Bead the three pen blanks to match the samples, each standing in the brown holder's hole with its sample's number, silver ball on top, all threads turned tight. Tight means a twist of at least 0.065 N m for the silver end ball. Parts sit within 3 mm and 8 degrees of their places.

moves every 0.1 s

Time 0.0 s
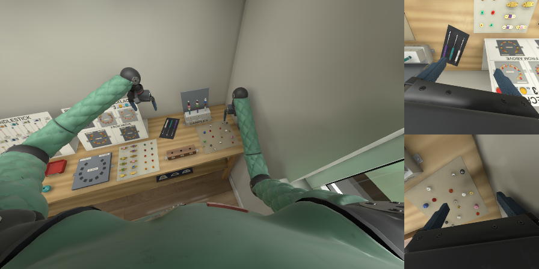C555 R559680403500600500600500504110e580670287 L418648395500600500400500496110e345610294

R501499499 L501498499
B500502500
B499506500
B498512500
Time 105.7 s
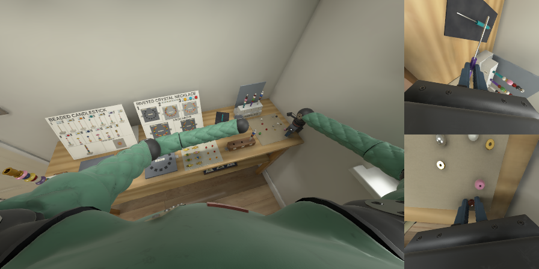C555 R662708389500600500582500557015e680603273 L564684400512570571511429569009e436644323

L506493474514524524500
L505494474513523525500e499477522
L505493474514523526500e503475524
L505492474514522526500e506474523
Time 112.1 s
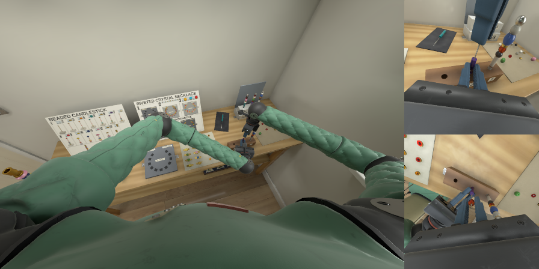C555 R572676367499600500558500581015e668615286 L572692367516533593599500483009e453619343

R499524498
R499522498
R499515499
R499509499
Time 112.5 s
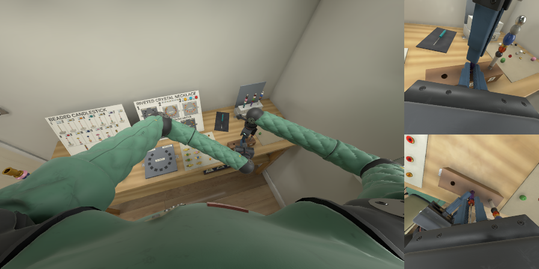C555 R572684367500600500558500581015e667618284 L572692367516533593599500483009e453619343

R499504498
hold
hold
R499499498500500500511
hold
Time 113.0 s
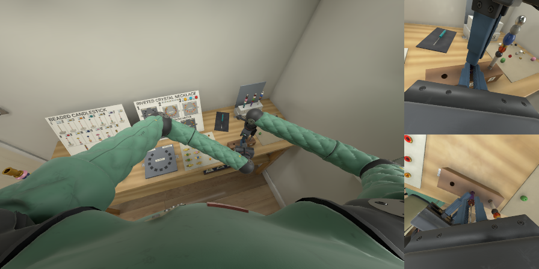C555 R572686367500600500558500581015e667618284 L572692367516533593599500483009e453619343

hold
R499498499
R499496500
R499486500
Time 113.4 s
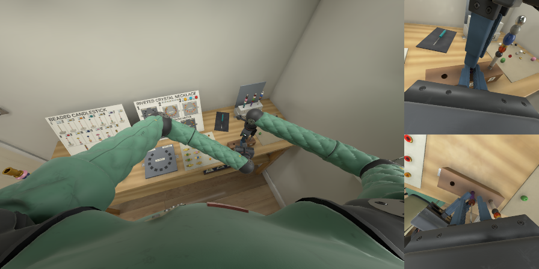C555 R572685367499600500558500581026e667618284 L572692367516533593599500483009e453619343

R499473499
R499459499
R501450500500500499503e506482511
R508449504500502499500 L499500499
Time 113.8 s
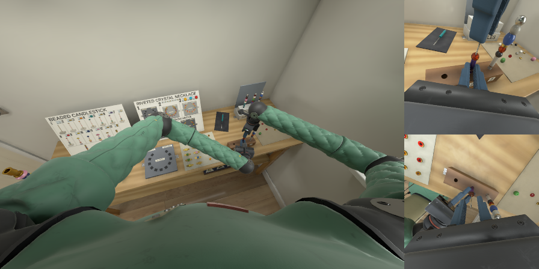C555 R572671367500600501558500581028e669613286 L572692367516533593599500483009e453619343

R517458510499504500500
R529474517499506500500
R538491523500508500500
R542509525500510500500
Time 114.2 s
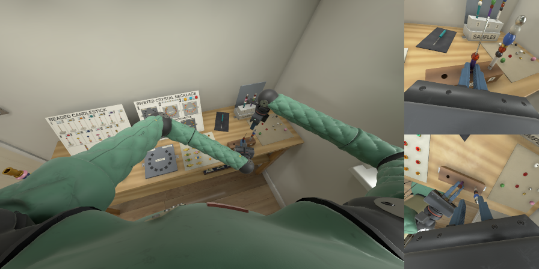C555 R583660374500600500564500576029e674606286 L572692367516533593599500483009e453619343

R543521525500511500500
R538533523500511500500
R533539520501511500500
R530544518501512499500
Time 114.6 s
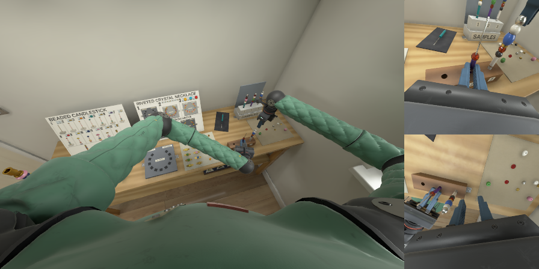C555 R599673383499600500576501566029e674606283 L572692367516533593599500483009e452619343

R528546517501512499500
R523547514500508500500
R518545511
R512535507
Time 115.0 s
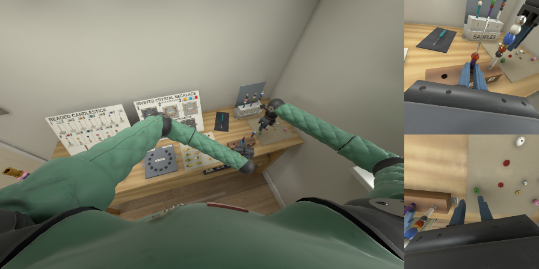C555 R609691390499600499583501556029e671612282 L572692367516533593599500483009e452619343

R507525503501500499500
R502510501
R500503500
hold
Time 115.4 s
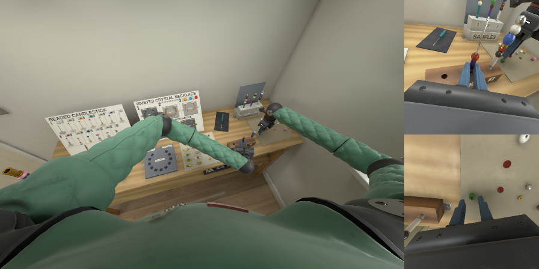C555 R611699391500600500583500556029e670614282 L572692367516533593599500483009e452619343

hold
hold
R500505499
R500513499
R499517498
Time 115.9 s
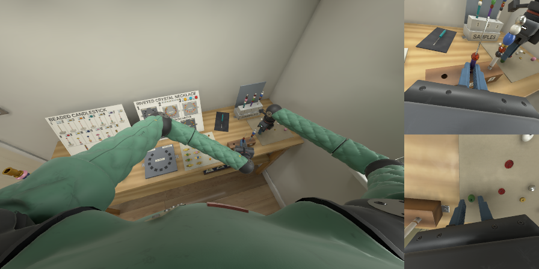C555 R612701391500600500583500556029e669615282 L572692367516533593599500483009e452619343

R499516499
R499511499
R499507499
hold
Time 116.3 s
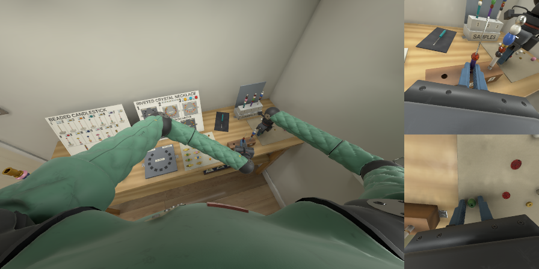C555 R611707391500600500583500556029e667618282 L572692367516533593599500483009e452619343

R500500499
hold
R500499499500500500485
R499498499
hold
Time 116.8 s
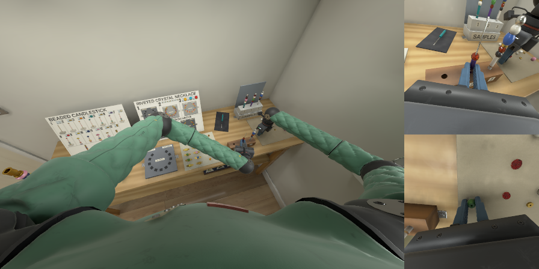C555 R611708391500600500583500556018e667618282 L572692367516533593599500483009e452619343

hold
hold
hold
R499486498
R497473497
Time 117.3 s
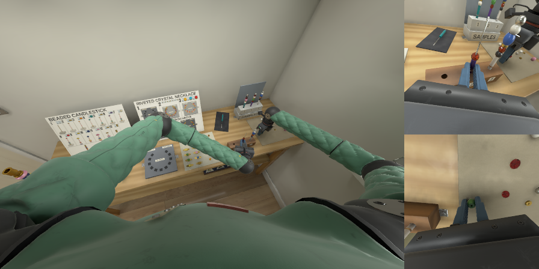C555 R611704391500600500583500556018e668617282 L572692367516533593599500483009e452619343

R491459494e507486504
R483452490
R476448486
R471450483
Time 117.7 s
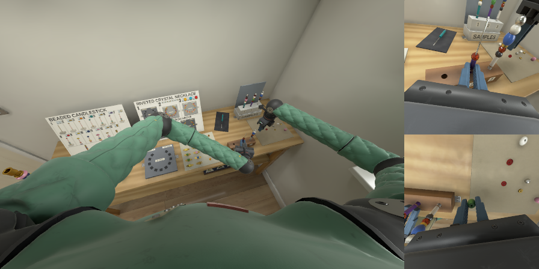C555 R604686386500600500583500556018e672611282 L572692367516533593599500483009e452619343

R469452482
R469451482
R469452482
R469455482
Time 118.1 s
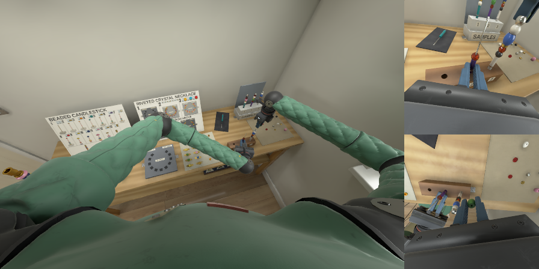C555 R592667380500600500583500556018e674607283 L572692367516533593599500483009e452619343

R466465480
R462476478
R462493477
R464504478
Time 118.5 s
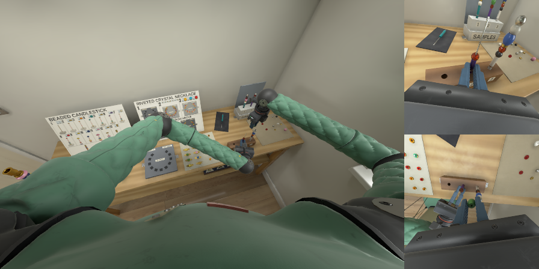C555 R578660371500600500583500556018e671609286 L572692367516533593599500483009e453619343

R472512483
R481513489
R490508494
hold
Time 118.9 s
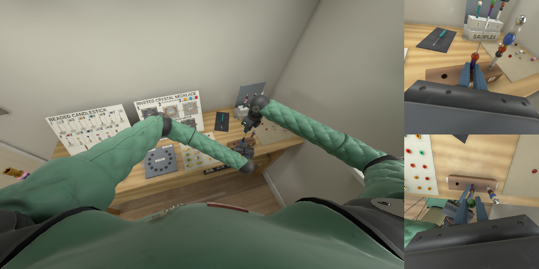C555 R571664367500600500583500556018e668614287 L572692367516533593599500483009e453619343

hold
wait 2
R500500499
R500502498
R501503496
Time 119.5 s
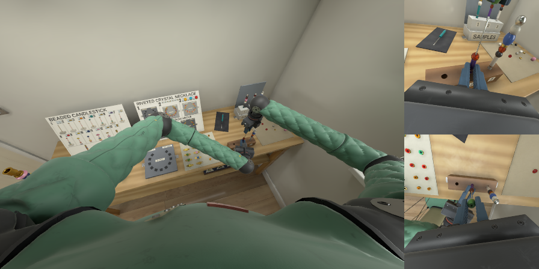C555 R572665367500600500583500556018e668614287 L572692367516533593599500483009e453619343

R501503496
R500504497
R499505499
R499505499
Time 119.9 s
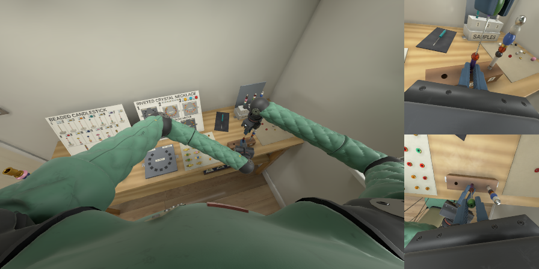C555 R572668367500600500583500556018e668615286 L572692367516533593599500483009e453619343

R499504499
R499503499
hold
hold
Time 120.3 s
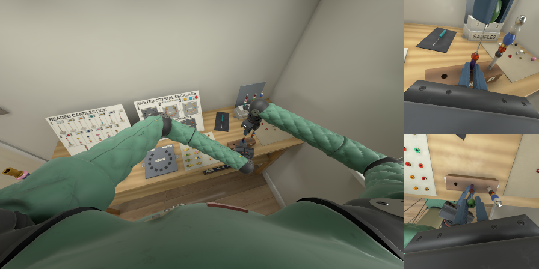C555 R572669366500600500583500556018e668615285 L572692367516533593599500483009e453619343

hold
R499508499
R499518499
R499526499
R499525499
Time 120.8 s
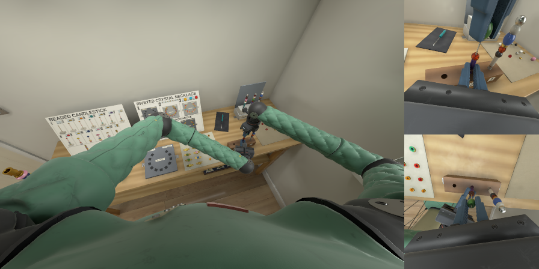C555 R572676367500600500583500556018e667618284 L572692367516533593599500483009e453619343

R499519499
R499512499
L499500499
hold
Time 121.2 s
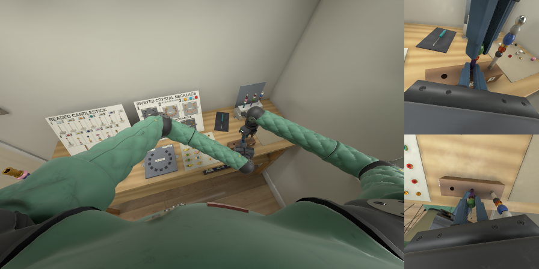C555 R572682367500600500583500556018e666620283 L572692367516533593599500483009e453619343

R499499499
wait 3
R499498499500500500511
hold
hold
